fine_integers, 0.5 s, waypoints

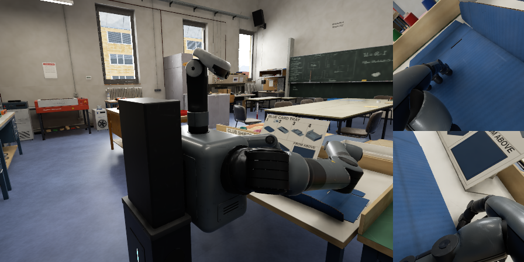R 769 -104 799, 1 4 -100, 70 71 3, 68, tips 74 -27 101, 26 71 109, 6 44 75, -13 40 67. L 588 15 799, 1 -1 -100, -4 100 -2, 96, tips 17 37 106, 32 -130 106, 6 -131 107, -21 -131 104. Base. Camera -327 -502 1292, 58 79 -22, 80 -59 -2
76937,-10405,79850,-11898,-29031,-612,6837,7385,-2725,10096,2618,7119,10907,560,4406,7521,-1309,4014,6690,58826,1457,79916,-648,31269,-233,9600,1724,3722,10596,3184,-13000,10602,560,-13100,10737,-2050,-13075,10406,0,0,0

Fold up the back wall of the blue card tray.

76763,-10442,80441,-11828,-29025,-562,6743,7364,-2979,9943,2601,7003,10931,560,4426,7507,-1303,4014,6612,58727,1601,78695,-647,31409,111,9600,1779,3215,10998,3200,-12991,10607,560,-12124,11257,-2075,-13071,10427,-4,-1,1
